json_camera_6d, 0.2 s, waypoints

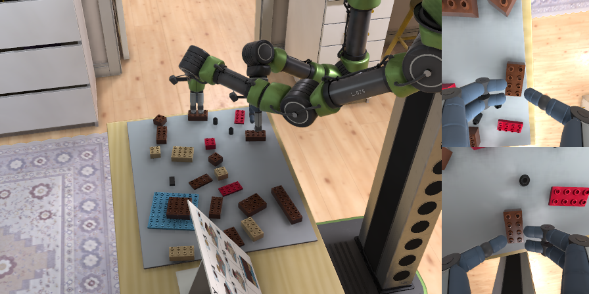R 110 -63 1747, 0 73 68, -2 -68 73, 23, tips 0 -20 129, 12 20 131, -12 20 131. L -74 -130 1819, 0 73 69, 1 -69 73, 24, tips 0 21 130, 12 -20 130, -12 -20 130. Base. Camera 1200, 0 -73 -68
{"right": {"position": [0.110, -0.063, 1.747], "rotation": [-1.000, 0.012, -0.018, -0.021, -0.679, 0.733], "gripper": 0.023, "thumb": [0.000, -0.020, 0.129], "index": [0.012, 0.020, 0.131], "middle": [-0.012, 0.020, 0.131]}, "left": {"position": [-0.074, -0.130, 1.819], "rotation": [-1.000, -0.005, 0.003, 0.006, -0.686, 0.728], "gripper": 0.024, "thumb": [0.000, 0.021, 0.130], "index": [0.012, -0.020, 0.130], "middle": [-0.012, -0.020, 0.130]}, "base": [0.000, 0.000, 0.000]}

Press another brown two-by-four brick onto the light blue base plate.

{"right": {"position": [0.110, -0.063, 1.747], "rotation": [-1.000, 0.012, -0.018, -0.021, -0.680, 0.733], "gripper": 0.023, "thumb": [0.000, -0.020, 0.129], "index": [0.012, 0.020, 0.131], "middle": [-0.012, 0.019, 0.131]}, "left": {"position": [-0.075, -0.125, 1.822], "rotation": [-1.000, -0.005, 0.003, 0.006, -0.686, 0.728], "gripper": 0.024, "thumb": [0.000, 0.021, 0.130], "index": [0.012, -0.020, 0.130], "middle": [-0.012, -0.020, 0.130]}, "base": [0.000, 0.000, 0.000]}
